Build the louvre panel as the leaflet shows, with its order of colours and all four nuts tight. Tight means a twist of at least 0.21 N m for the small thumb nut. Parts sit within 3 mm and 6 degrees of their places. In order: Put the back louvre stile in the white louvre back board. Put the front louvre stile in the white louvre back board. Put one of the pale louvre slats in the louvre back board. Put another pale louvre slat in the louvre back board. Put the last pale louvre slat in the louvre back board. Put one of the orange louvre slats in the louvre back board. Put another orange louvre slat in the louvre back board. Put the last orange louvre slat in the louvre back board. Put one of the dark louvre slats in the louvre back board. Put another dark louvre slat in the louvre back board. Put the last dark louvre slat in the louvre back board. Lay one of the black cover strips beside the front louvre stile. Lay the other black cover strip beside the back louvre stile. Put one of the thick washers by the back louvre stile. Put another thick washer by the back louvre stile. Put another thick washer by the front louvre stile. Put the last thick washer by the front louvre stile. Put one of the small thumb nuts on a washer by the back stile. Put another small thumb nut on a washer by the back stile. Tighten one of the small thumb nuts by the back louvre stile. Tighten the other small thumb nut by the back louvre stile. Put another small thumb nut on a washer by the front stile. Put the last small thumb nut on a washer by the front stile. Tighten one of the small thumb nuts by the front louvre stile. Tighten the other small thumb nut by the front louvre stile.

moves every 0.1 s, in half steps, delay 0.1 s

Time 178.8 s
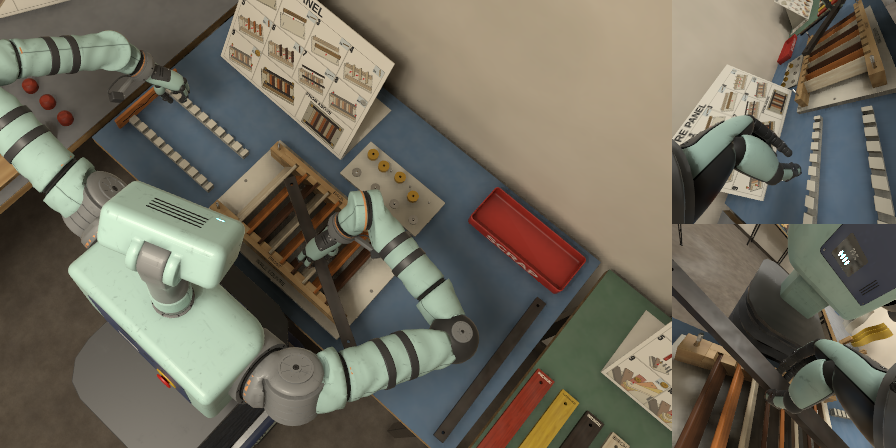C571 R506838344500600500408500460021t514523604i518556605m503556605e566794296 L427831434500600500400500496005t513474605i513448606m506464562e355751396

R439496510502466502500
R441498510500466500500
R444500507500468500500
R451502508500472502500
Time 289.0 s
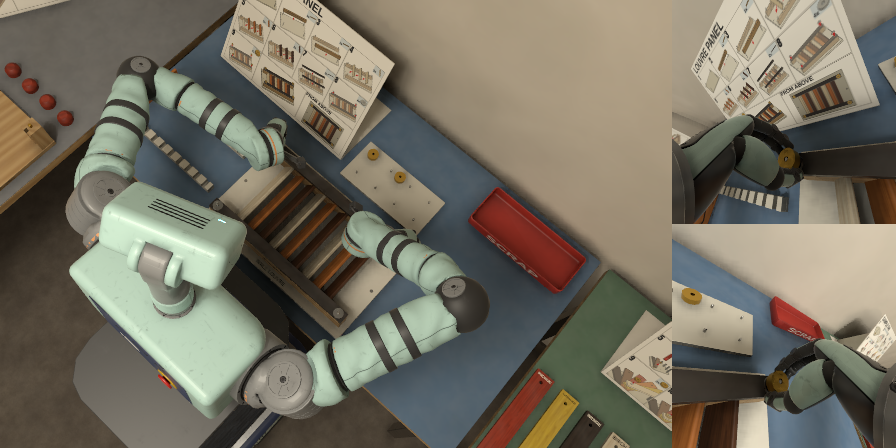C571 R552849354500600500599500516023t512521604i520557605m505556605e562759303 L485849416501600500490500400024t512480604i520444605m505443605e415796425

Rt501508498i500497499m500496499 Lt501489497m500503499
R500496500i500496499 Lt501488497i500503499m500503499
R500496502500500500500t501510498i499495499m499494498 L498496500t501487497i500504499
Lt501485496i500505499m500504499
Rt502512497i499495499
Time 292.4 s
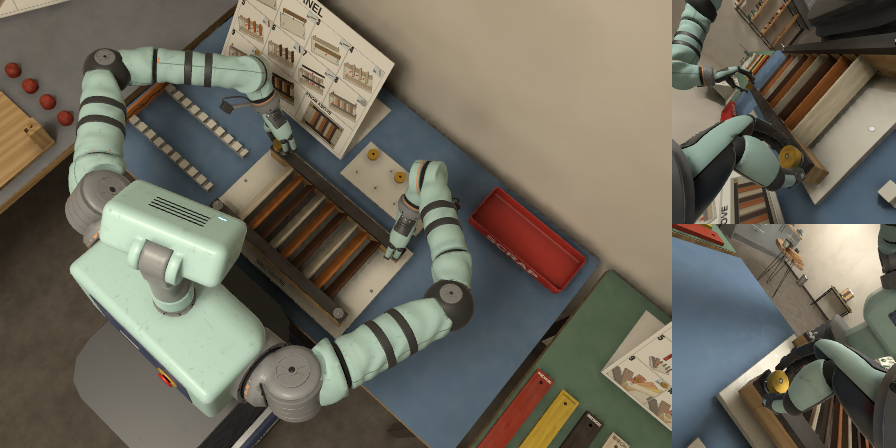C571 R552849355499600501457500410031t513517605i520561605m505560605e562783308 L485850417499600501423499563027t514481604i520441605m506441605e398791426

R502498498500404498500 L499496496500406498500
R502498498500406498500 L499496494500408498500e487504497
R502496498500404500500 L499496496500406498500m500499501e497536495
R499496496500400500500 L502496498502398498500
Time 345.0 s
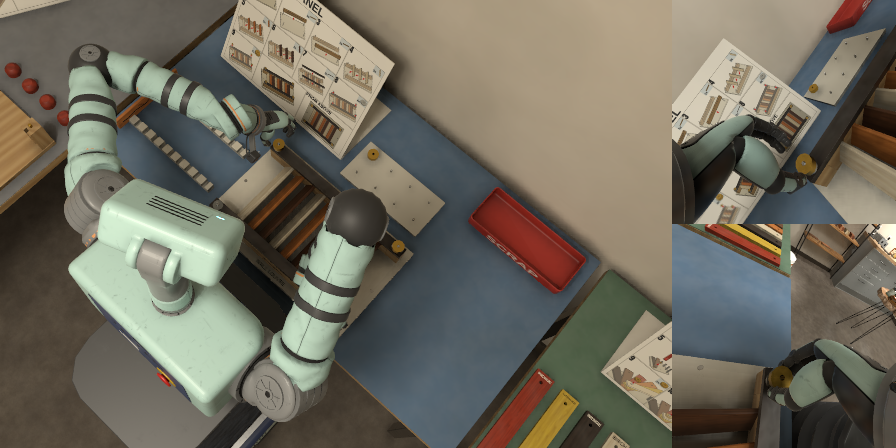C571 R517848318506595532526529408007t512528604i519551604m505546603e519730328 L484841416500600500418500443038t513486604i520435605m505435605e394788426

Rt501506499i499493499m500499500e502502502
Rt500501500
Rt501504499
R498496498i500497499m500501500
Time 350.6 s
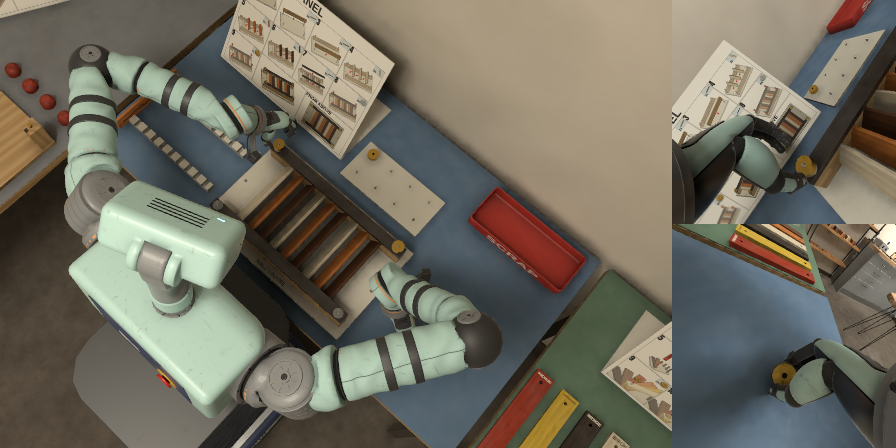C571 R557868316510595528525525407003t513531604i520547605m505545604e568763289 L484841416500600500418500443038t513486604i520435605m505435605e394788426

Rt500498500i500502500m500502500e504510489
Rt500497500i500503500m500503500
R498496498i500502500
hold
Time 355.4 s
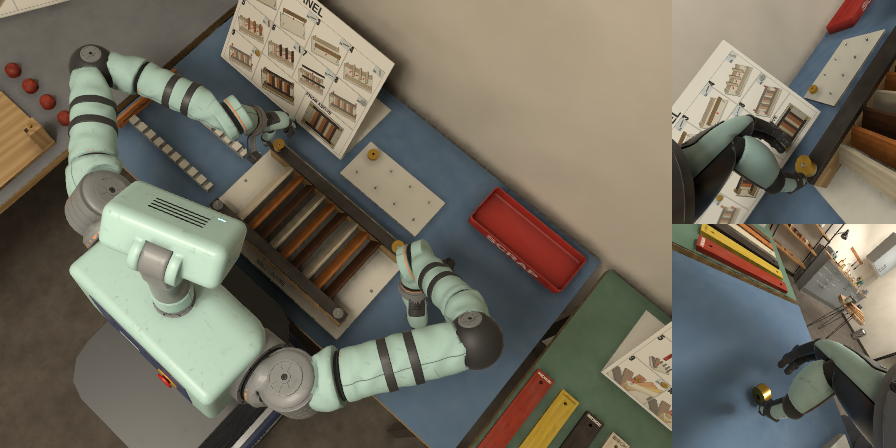C571 R561861316504600508504508400048t513509605i520570605m505570605e568762289 L484841416500600500418500443038t513486604i520435605m505435605e394788426

R504510497493508504500
R501518496
R498516492
R496506489
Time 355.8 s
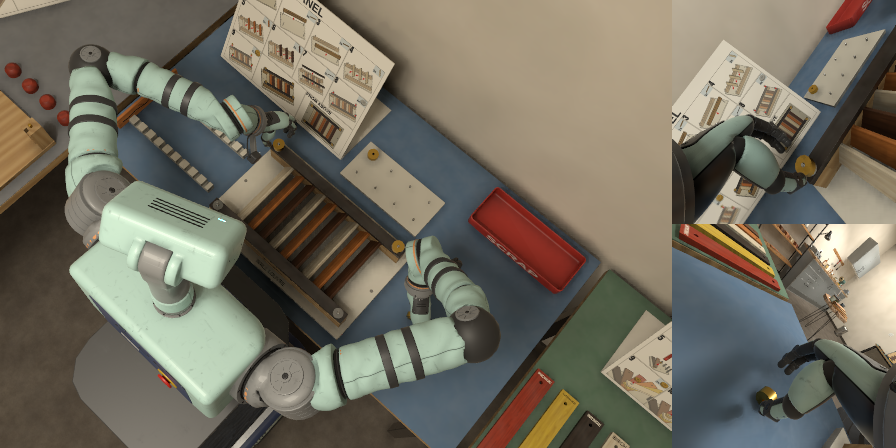C571 R563863315499600500495500400048t513509605i520570605m505570605e568766292 L484841416500600500418500443038t513486604i520435605m505435605e394788426

R493500485
R493498485
R495498487
R494498489
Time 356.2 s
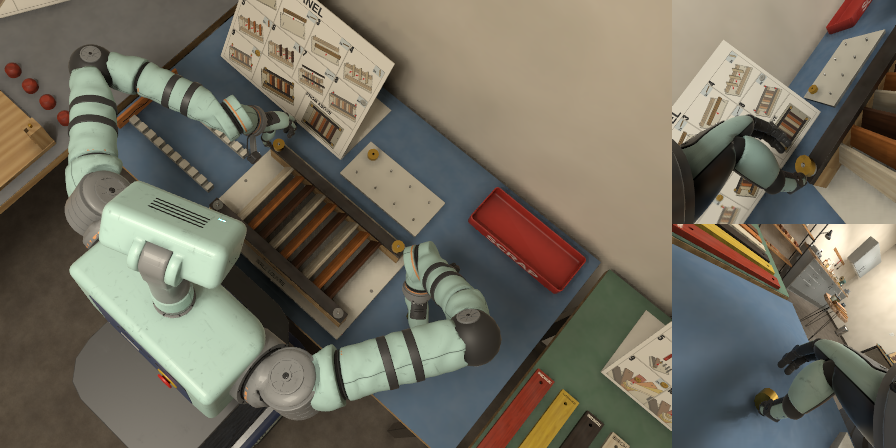C571 R562865313500600500495500400048t513509605i520570605m505570605e568766290 L484841416500600500418500443038t513486604i520435605m505435605e394788426

R494498491
hold
hold
hold
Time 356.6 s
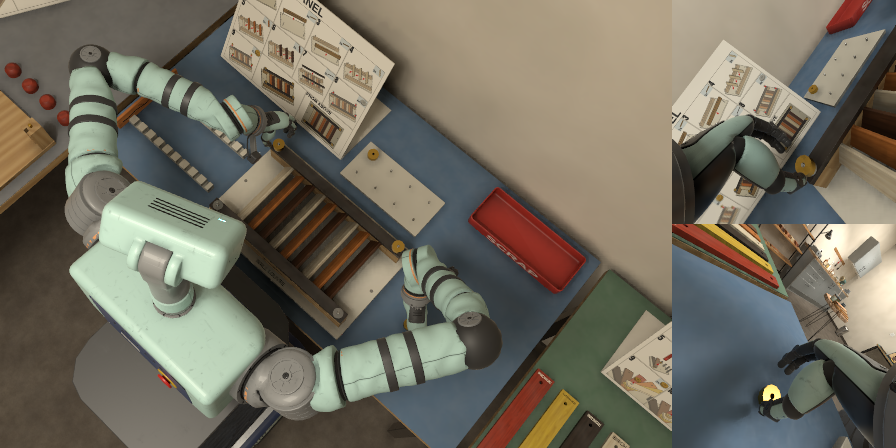C571 R561865311500600500496500400048t513509605i520570605m505570605e568766289 L484841416500600500418500443038t513486604i520435605m505435605e394788426

R495498507t500505500i500495500m500495500
R491500514
R492506512t500505500i500495500m500495500
R493512507i500499500m500499500
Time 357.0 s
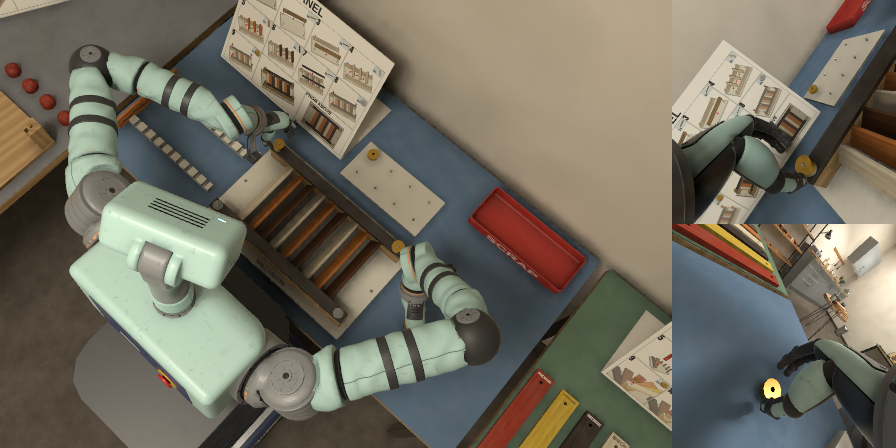C571 R560865313500600500495500400041t513513605i520566605m505566605e568766291 L484841416500600500418500443038t513486604i520435605m505435605e394788426

R496512503t500507499i499497499m500497499
R498510500t500501500i500499500m500499500
Rt500505499i500496499m500496499
R500500498t500498500i500500501m500500501
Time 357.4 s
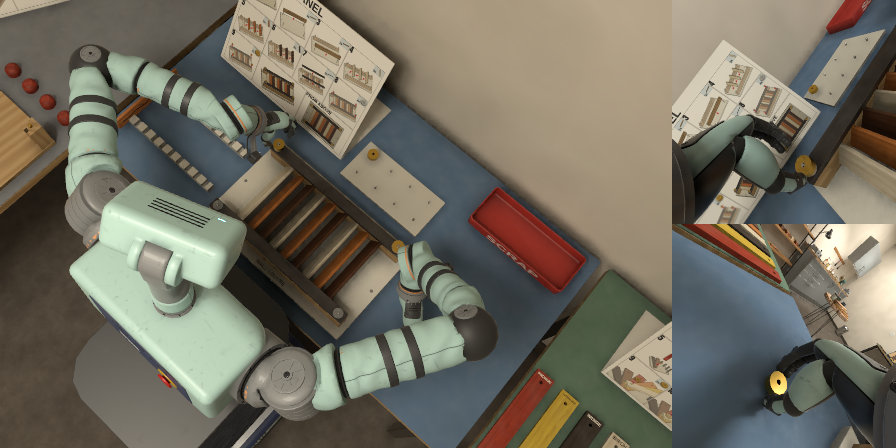C571 R559868314499600500495500400034t513517604i520563605m505564605e568769293 L484841416500600500418500443038t513486604i520435605m505435605e394788426

Rt500502500i500498500m500498500
R500498498500500498500t500503500i500496500m500496500
Ri500495500m500495500
Rt500504500i500495500m500496500
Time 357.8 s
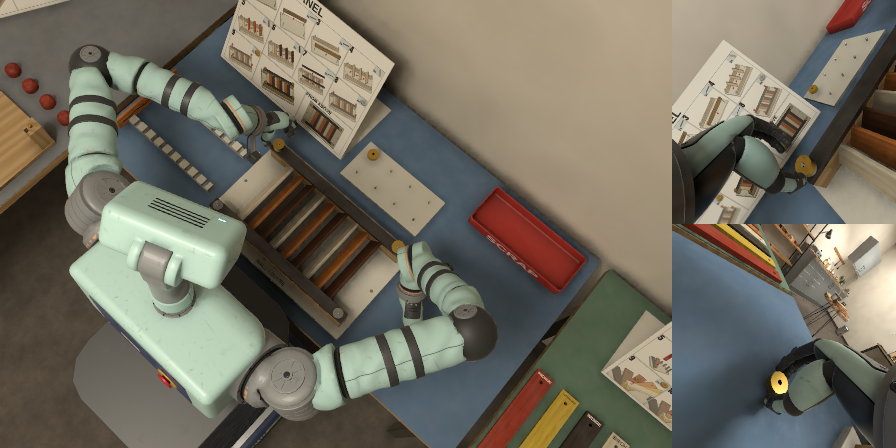C571 R560869314500600500496500400029t513519604i520560605m505561605e568769293 L484841416500600500418500443038t513486604i520435605m505435605e394788426

Rt500504500i500496500m500496500
Ri500495500m500495500
Rt500499500i500499500
Rt500502500i500499500m500500499
Rt500508498i499497499m500499499
Rt501514497i499495499m500497499
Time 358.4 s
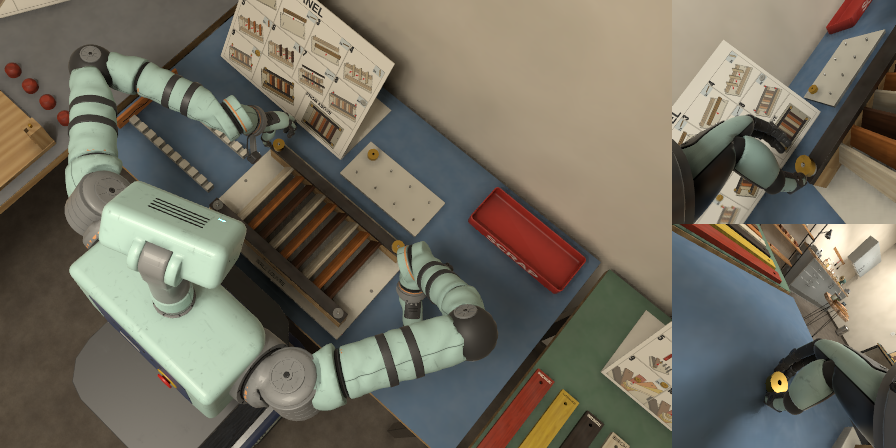C571 R560868314500600500495500400023t513520605i520556606m505555605e568769293 L484841416500600500418500443038t513486604i520435605m505435605e394788426

Rt501514496i499494498m500495498
Rt501513497i499493498m500493498
Ri499492498
Rt501510497i499494498m500494498
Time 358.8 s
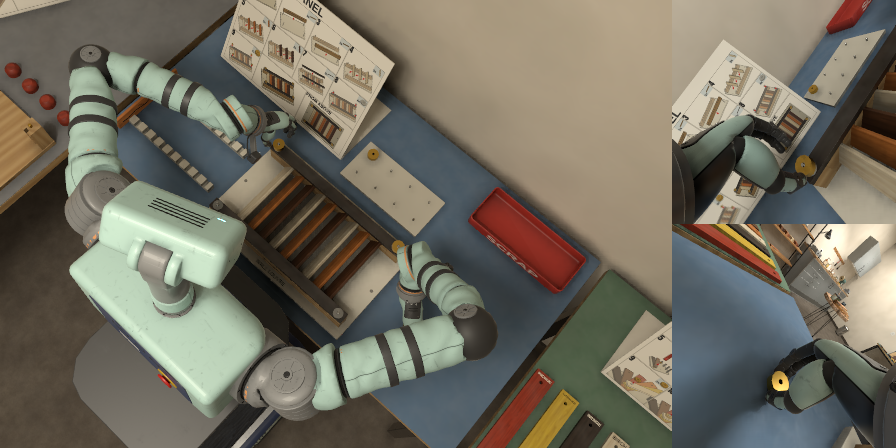C571 R560869314500600500495500400020t513523604i520556605m505556605e568769293 L484841416500600500418500443038t513486604i520435605m505435605e394788426

Rt501509498i499495499m500495499
R498496498
R498488498
R500478498
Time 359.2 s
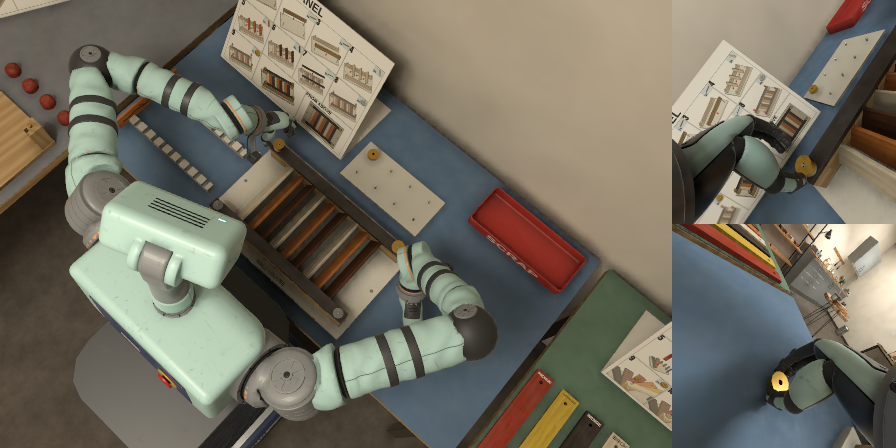C571 R560868314500600500495500400021t513522604i520556605m506556605e568769293 L484841416500600500418500443038t513486604i520435605m505435605e394788426

R500466498
R498452498
R498434498
R498418498
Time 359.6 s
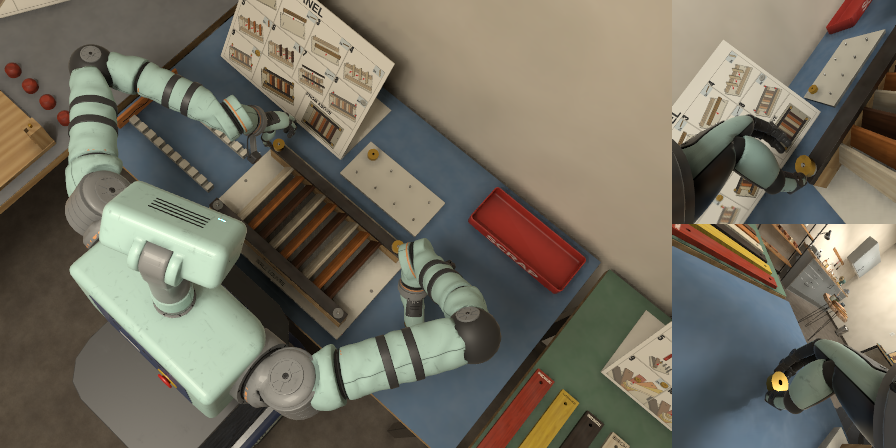C571 R560861314500600500495500400021t513522604i520556605m506556605e568764290 L484841416500600500418500443038t513486604i520435605m505435605e394788426

R492414500t501512497i500494498
R480420500t501513496m499494497
R453442501i499493498
R429466504
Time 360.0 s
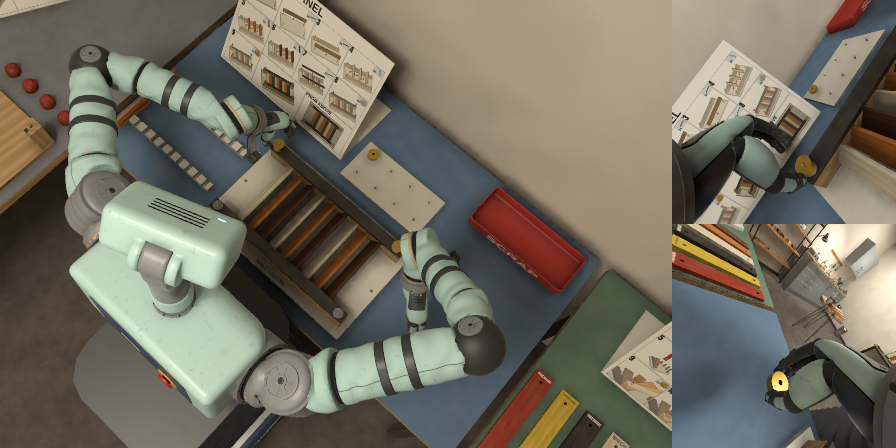C571 R557844314501600500495500400020t513522604i520555605m505556605e565752285 L484841416500600500418500443038t513486604i520435605m505435605e394788426

R416484507t501513497e492494532
R410494508
R407498507
R407500505
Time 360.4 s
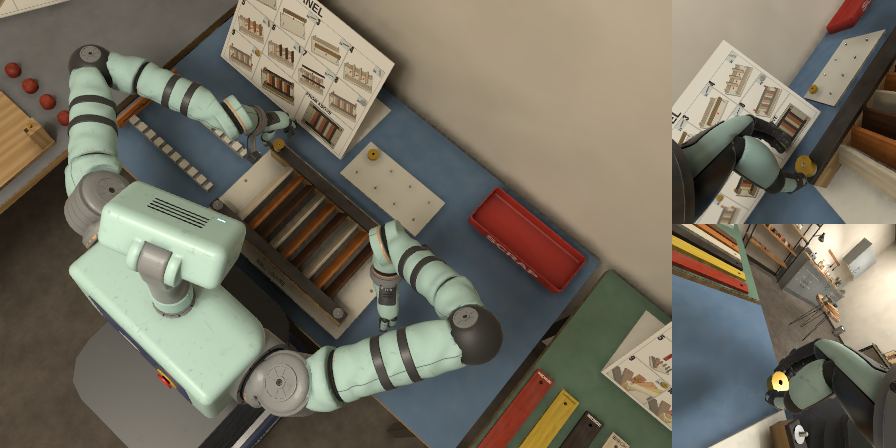C571 R540839316501600500496500400020t513523604i520555605m505555605e564750290 L484841416500600500418500443038t513486604i520435605m505435605e394788426

R411500504
R421504504
R449514502
R478522500
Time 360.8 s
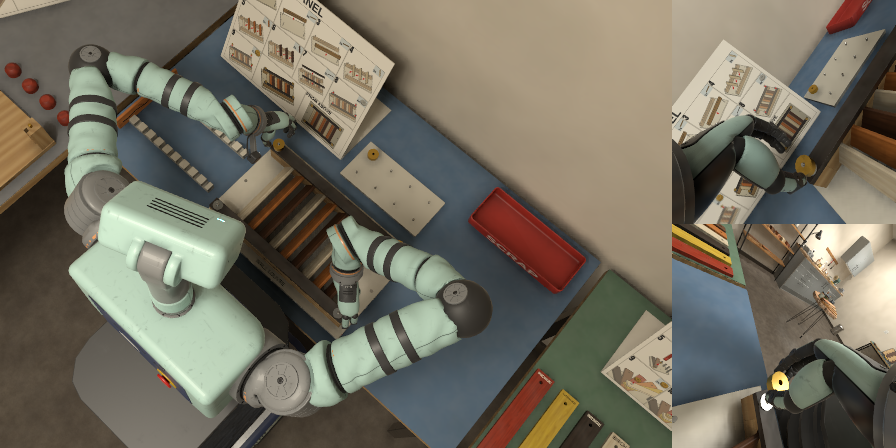C571 R521840317501600500496500400020t513523604i520555605m505555605e561754301 L484841416500600500418500443038t513486604i520435605m505435605e394788426

R492516500
Rt501509498i500496499m501496499
hold
R499498496502500502500
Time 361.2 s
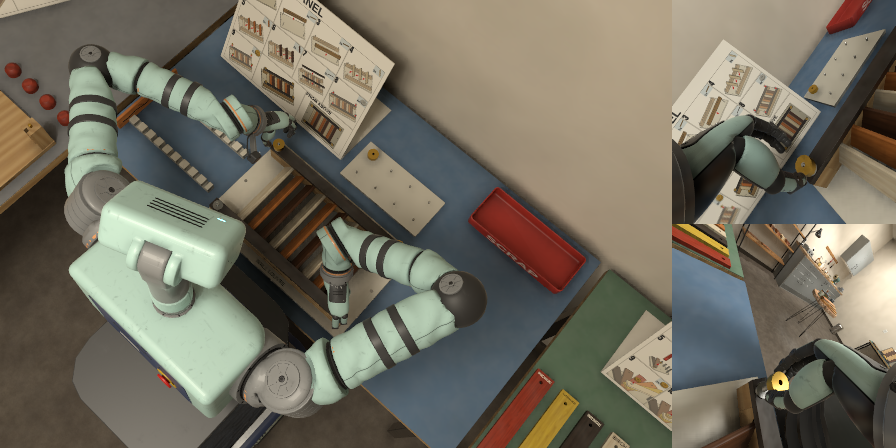C571 R518843317501600500496500400020t513522604i520555605m505556605e561758304 L484841416500600500418500443038t513486604i520435605m505435605e394788426

hold
hold
R498502498
R498506500
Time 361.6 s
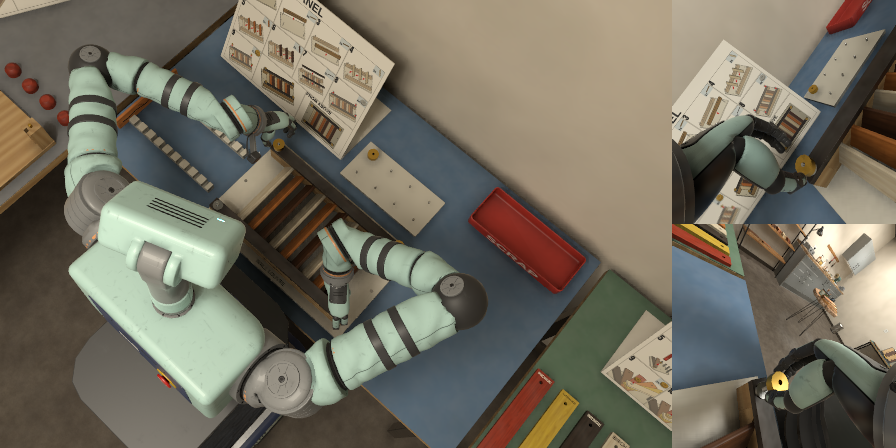C571 R518843317500600501496501400021t513522604i520555605m506556605e562758304 L484841416500600500418500443038t513486604i520435605m505435605e394788426

R500506500
R500508498
R499508496
R500508498
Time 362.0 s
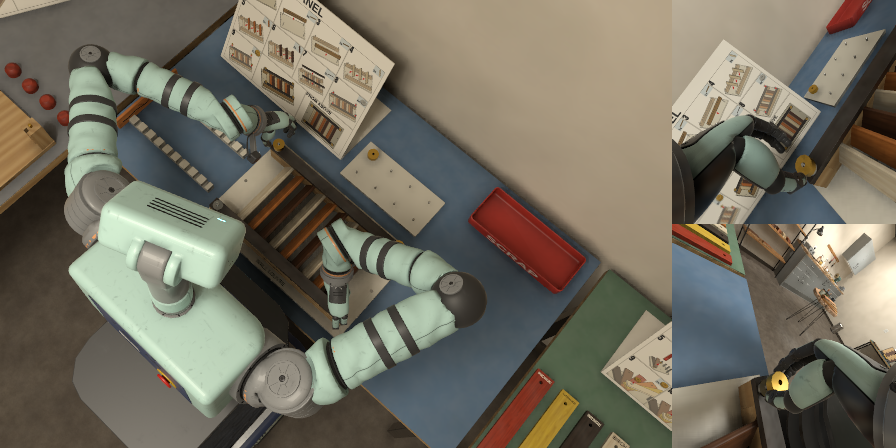C571 R518846318500600500495500400021t513522604i520555605m506556605e562759305 L484841416500600500418500443038t513486604i520435605m505435605e394788426

R500510498
R500512498
hold
hold
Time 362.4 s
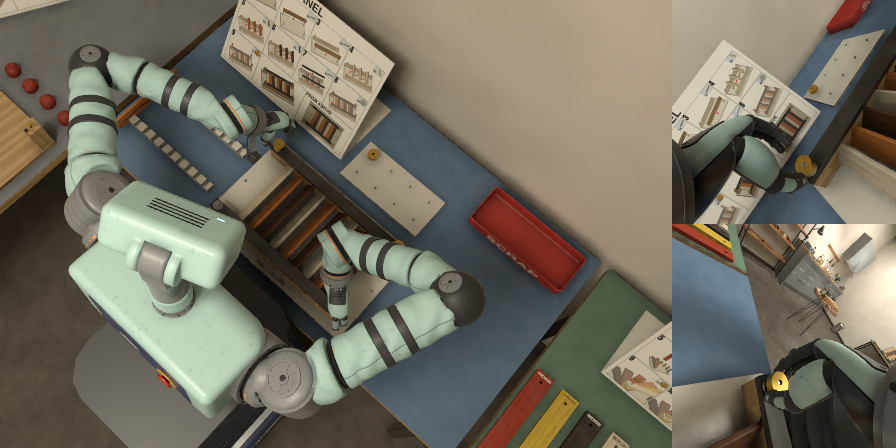C571 R518848318500600500496500400021t513522604i521555605m506556605e562761305 L484841416500600500418500443038t513486604i520435605m505435605e394788426

Rt501511497i499494499m499494498 L510494498500498500500
Rt501513497 L526490499t500496500i500502500m500502500
Rt501514496 L555492501500494500500t500499500i500501500m500501500
L582496502500490498500t500495500i500502500m500502500
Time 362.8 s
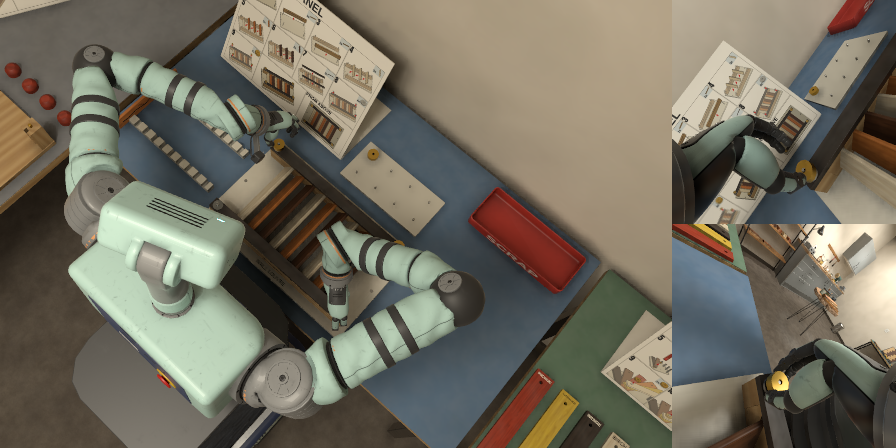C571 R518848318500600500496500400020t513522604i521555605m505556605e562761305 L487840416500600500418499442038t513486604i520435605m505435605e397788426

Ri499493498 L596496501500488500500t500501500i500501500m500500501
L600496500502488500500i500500501m500500501
R497500496 L602496500502488498500i500499500m500499500
L602496500502488498500m500500499
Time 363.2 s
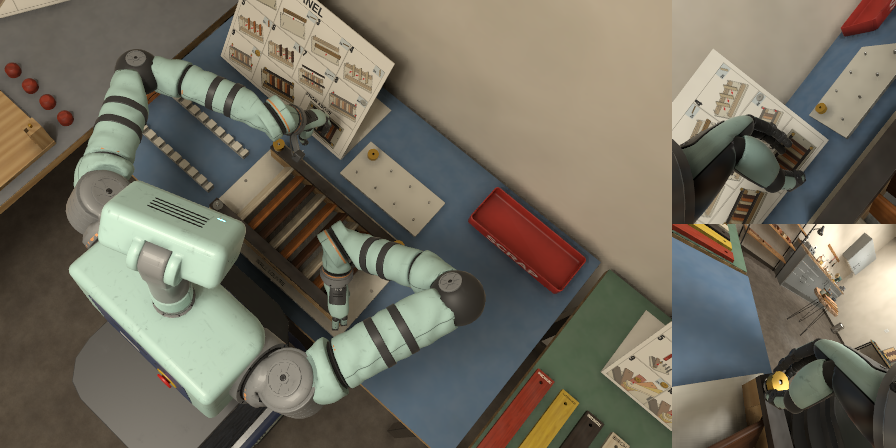C571 R518848318500600500496500400020t513523604i521555605m505556605e562761306 L507840417499600499423499436035t513484604i520437605m505436606e418792426

L600496502502488498500
L598500500502488498500
L588518500502490498500
L571536500502492498500
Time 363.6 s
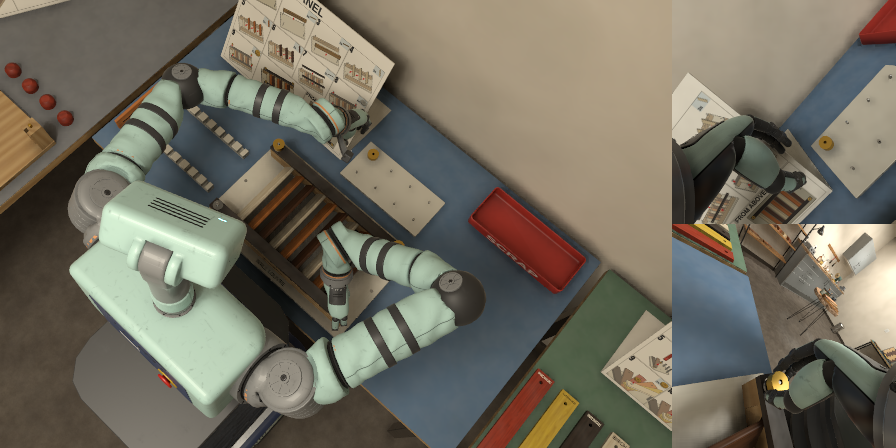C571 R518848318500600500496500400020t513523604i521555605m505556605e562761306 L527840418499600499429499430036t513485604i520436605m505436605e440794419

L545552499
L522562500504498497500
L506554501
L498538500
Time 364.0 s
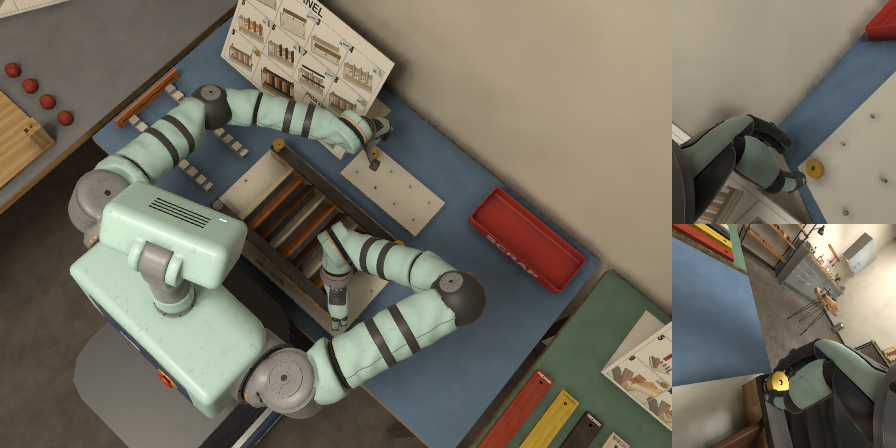C571 R518848318500600501496501400020t513523604i521555605m505555605e562761306 L541852418499600499433499426036t513485604i520436605m505436605e451800411

L498518498
hold
L498498498
hold
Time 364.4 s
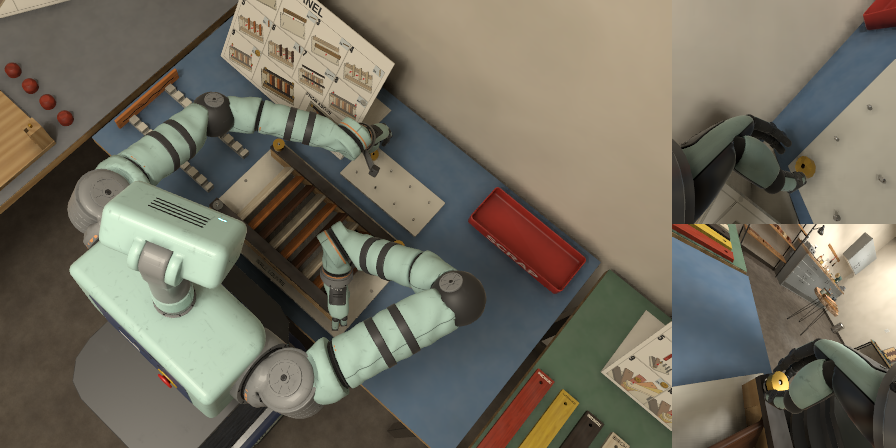C571 R518848318500600501496501400020t513523604i521555605m505555605e562761305 L542857418500600500433500426036t513485604i520436605m505436605e452803409

hold
hold
L496496499
hold
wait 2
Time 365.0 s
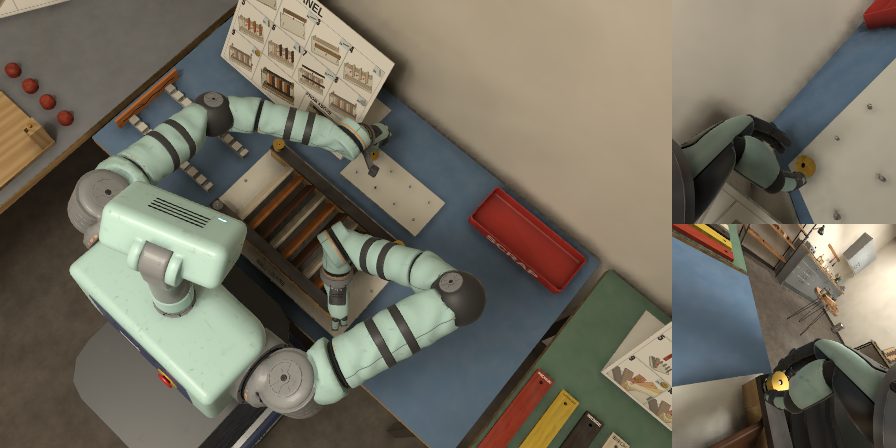C571 R518848318500600501496501400020t513523604i521555605m505555605e562761306 L541857418500600500433500426036t513485604i520436605m505436605e451803410

L496510499
L496522499
L498528498e507508493
L498528498
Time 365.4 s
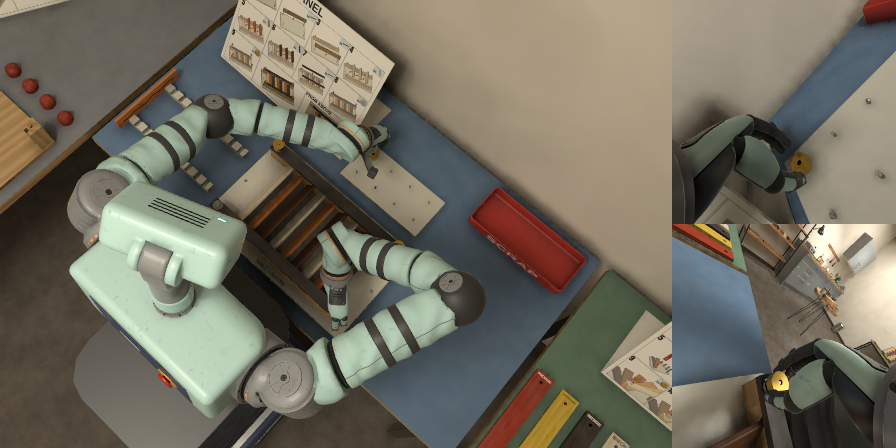C571 R518848318500600501496501400020t513523604i521555605m505555605e562761306 L541861418500600500433500426036t513485604i520436605m505436605e451804409

L498520498
L498512498
L498504498
hold
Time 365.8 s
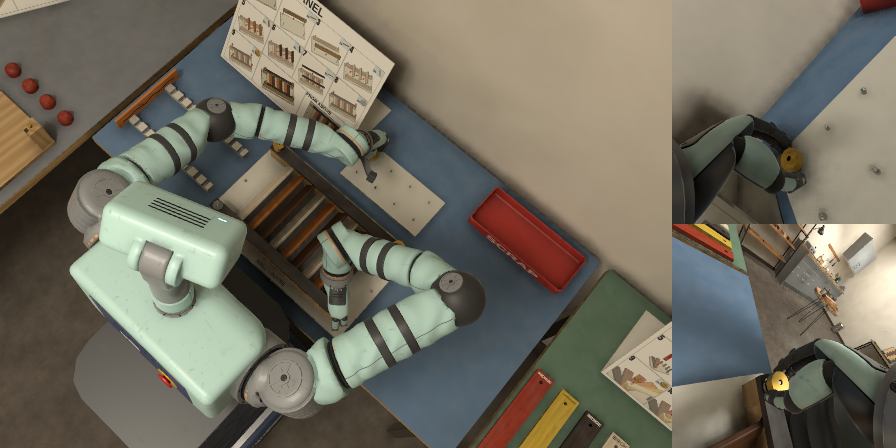C571 R518848318500600501496501400020t513523604i521555605m505555605e562761305 L541866418500600500433500426036t513485604i520436605m505436605e452806408

hold
Lt500495500i500505500m500504500
hold
Li500505500m500504500
Lt500496500i500505500m500504500
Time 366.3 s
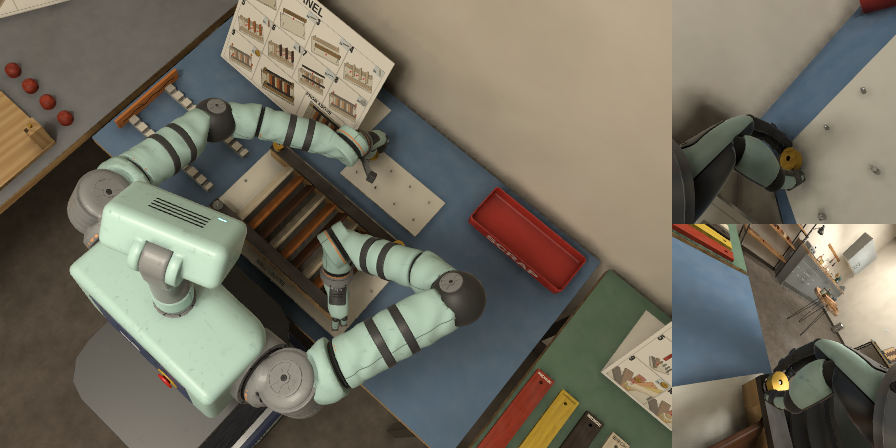C571 R518848318500600501496501400020t513523604i521555605m505555605e562761305 L541866418500600500433500426031t513482604i520439605m505439605e452806408

Lt500496500i500505500m500504500
Lt500496500i500505500m500504500
Lt500501500i500501500m500504500
Lm500504500
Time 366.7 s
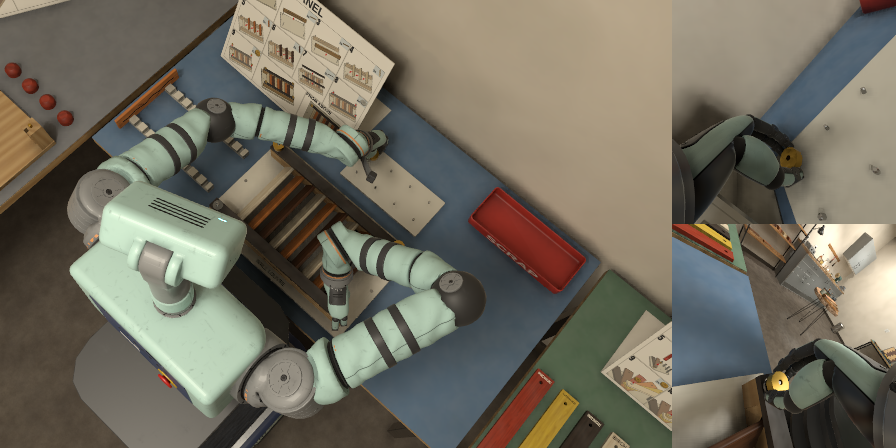C571 R518848318500600501496501400020t513523604i521555605m505555605e562761305 L541866418500600500433500426023t513479605i520444606m505444605e452806408

Lt500496499i500503499m500501500
Lt501489498i499505499m500501499
Lt501487497i499505499m500501499
Lt501489498i499505499m500503499
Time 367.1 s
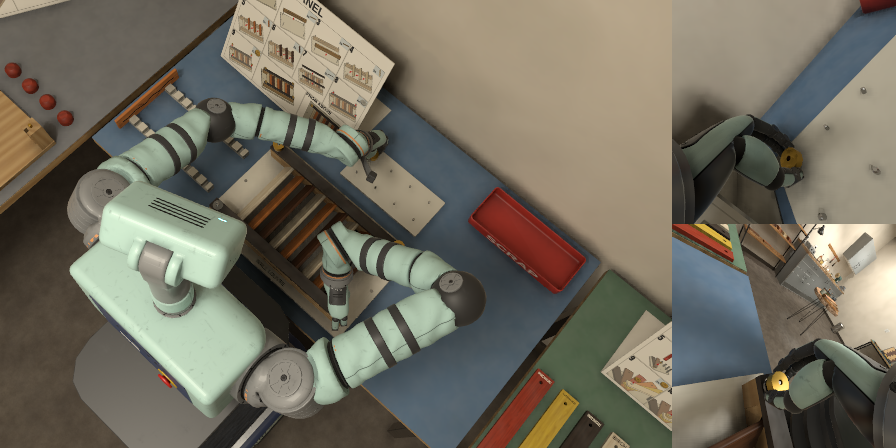C571 R518848318500600501496501400020t513523604i521555605m505555605e562761305 L541866418500600500433500426022t513479604i520444605m505445605e452806408

Li499506499m500504499
Li499507498
hold
hold
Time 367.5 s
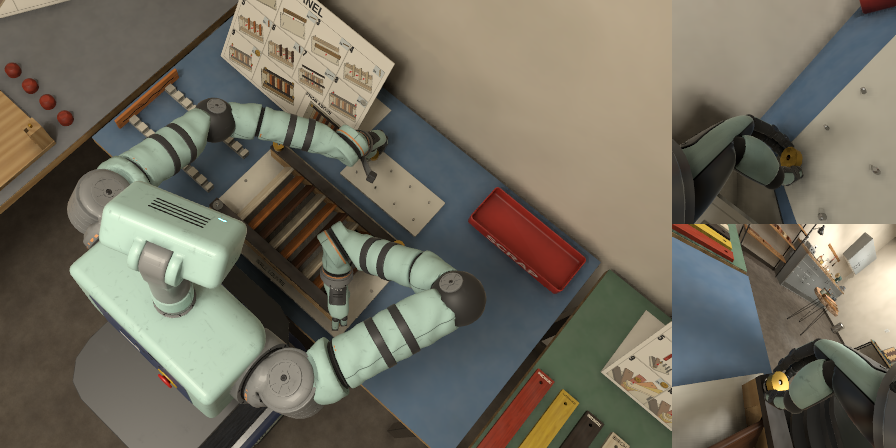C571 R518848318500600501496501400020t513523604i521555605m505555605e562761305 L541866418500600500433500426021t513478604i520444606m505445605e452806408

L498488498
L498478498
L498466498
L498452498
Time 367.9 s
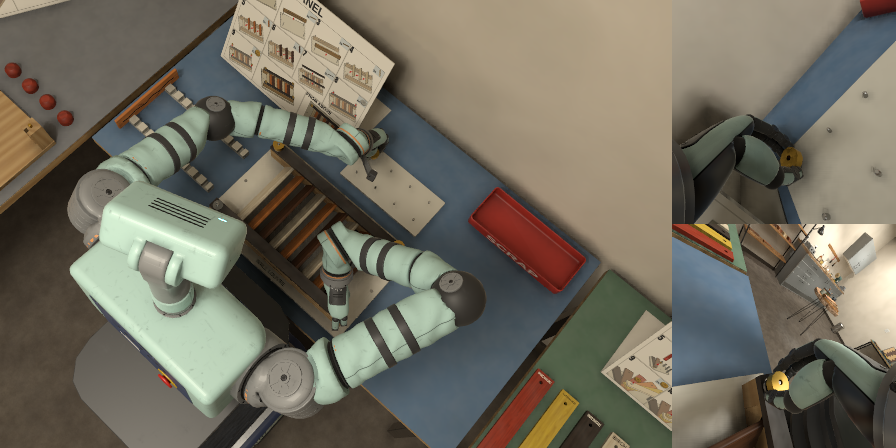C571 R518848318500600501496501400020t513523604i521555605m505555605e562761305 L541864418500600500433500426021t513478605i520444605m505445605e452805408

L498432498
L496416499
L487416495500506502500
L476426491500516502500t501488497m500504498
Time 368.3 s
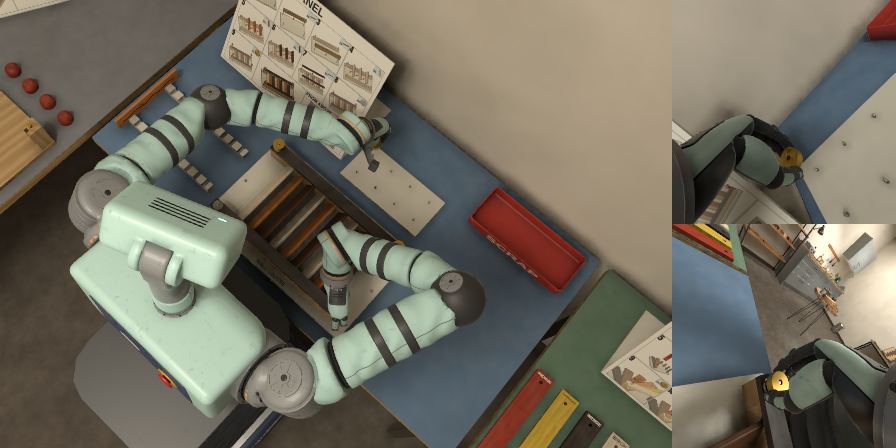C571 R518848318500600501496501400020t513523604i521555605m505555605e562761305 L541848418500600500432500427021t513478605i520444605m505445605e450799412

L457452480498532500500t501487496i499507498e452476536
L437476472498546500500t501486496i499508498m500505498
L429490470498554500500
L426494468500556500500
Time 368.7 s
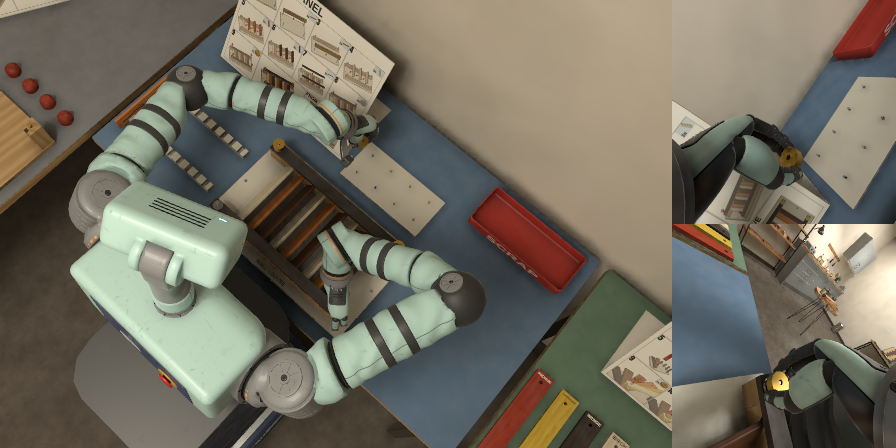C571 R518848318500600501496501400020t513523604i521555605m505555605e562762305 L530839414500600500415500448020t513477604i520444605m505445605e440794419

L424498467500556502500
L424498467498556502500
L426498466496556501500
L426498468498556500500
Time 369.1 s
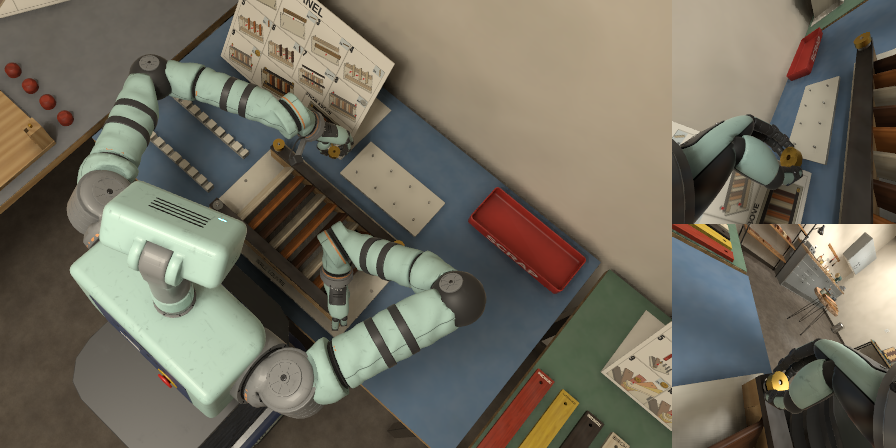C571 R518848318500600501496501400020t513523604i521555605m505555605e562762305 L514839407500600501401500488020t513477604i520444605m506445605e422794425

L426500466498556502500
L426500466498556502500
Rt502514496i498493498 L426498466498558500500
L426498466498558500500
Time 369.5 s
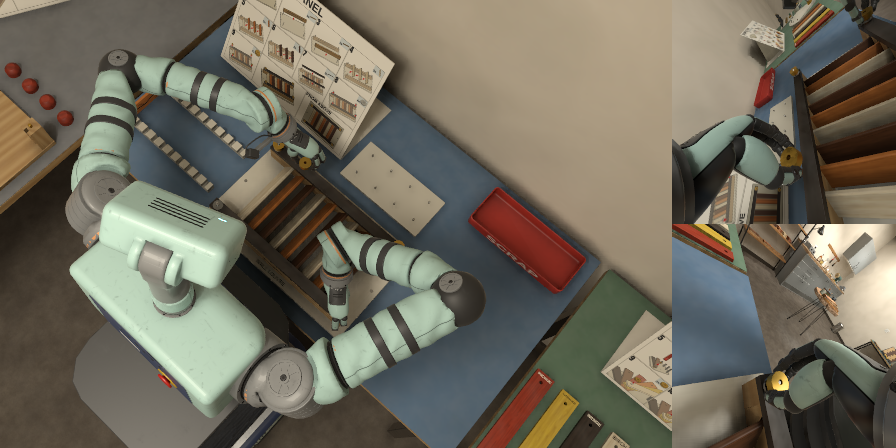C571 R518848318500600501496501400020t513523604i521555605m505555605e562762305 L498839399500600501405500530020t513477604i520444605m506445605e407793426

L426498466498556502500
L426498468498556502500
L426498466498556502500
L426498466498556500500
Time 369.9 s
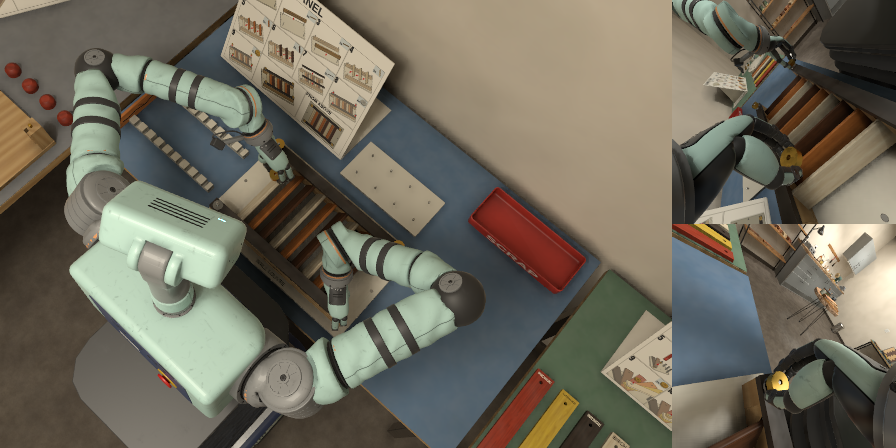C571 R518848318500600501496501400020t514523604i520555605m505555605e562762305 L481839392500600501426500567020t513477604i520444605m506445605e396791426

L426498466498556500500
L426498466498556502500
L426498466498556502500
L428498468498556502500
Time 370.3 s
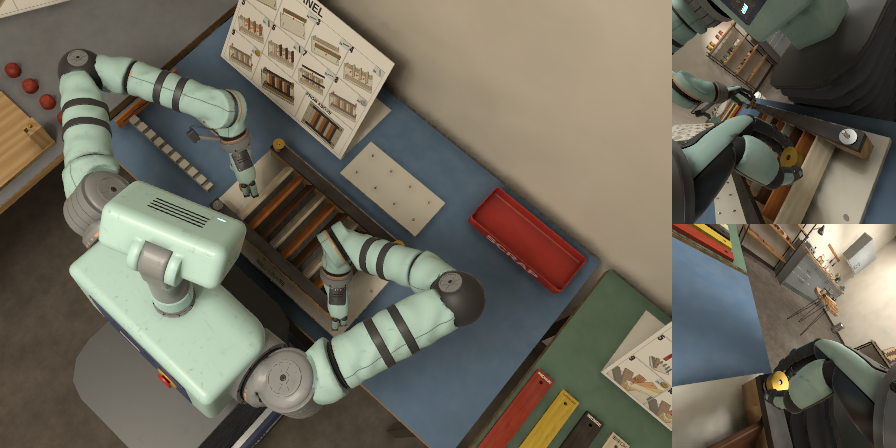C571 R518848318500600501496501400020t514523604i520555605m505555605e562762305 L465839385501600500460500592020t513477604i520444605m506445605e389790424

L435500470498552502500
L443504473500544502500
Rt500513496 L463514481500528502500
L482522491498514502500
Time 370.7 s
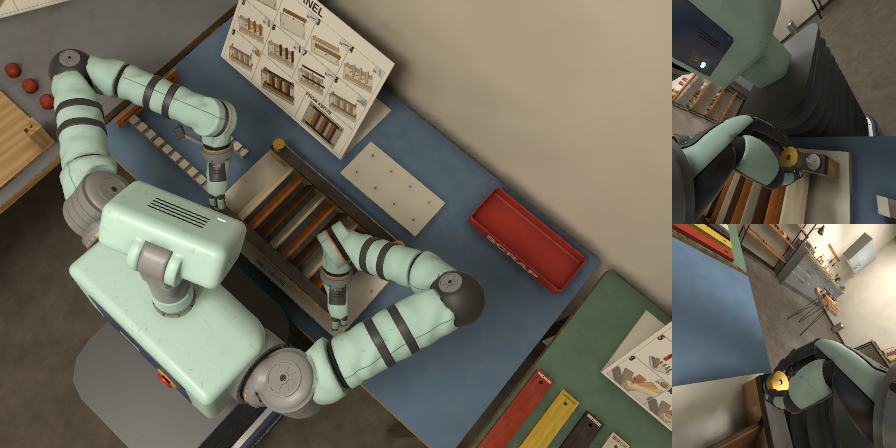C571 R518848318500600501496501400020t514523604i520555605m505555605e562762305 L452840379500600500495500600020t513477604i520444605m506445605e385788423

L493516495t501489497i499507498m499504499
Lt501491498m499503499
hold
Lm500503499
